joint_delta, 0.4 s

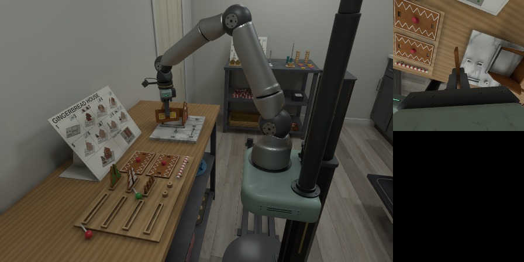R joints 24 22 7 103 -3 55 -39, 510 -154 175, 1 0 -100, 40 -92 0, 6. Torso joints 521. Base. Camera 141 827 620, 20 -86 -47, -98 -22 -2

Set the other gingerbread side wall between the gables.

R555589446356519550535494 B500500500
